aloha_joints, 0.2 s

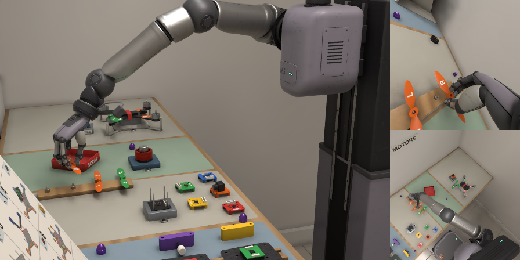R joints 107 -19 -16 57 66 -25 -59, 669 -25 73, 0 0 -100, 92 40 0, 8, tips 13 28 104, 20 50 105, 6 48 105, -8 34 52. Torso joints 799. Base. Camera 725 1150 523, -28 -91 -31, -95 30 -1
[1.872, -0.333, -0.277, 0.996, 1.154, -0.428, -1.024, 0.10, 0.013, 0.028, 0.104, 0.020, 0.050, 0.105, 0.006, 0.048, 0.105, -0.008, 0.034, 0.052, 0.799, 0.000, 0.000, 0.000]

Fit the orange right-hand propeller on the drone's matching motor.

[2.139, -0.250, -0.156, 1.346, 1.232, -0.354, -1.205, 0.00, 0.014, 0.036, 0.102, 0.019, 0.044, 0.103, 0.005, 0.044, 0.103, -0.008, 0.034, 0.051, 0.799, 0.000, 0.000, 0.000]
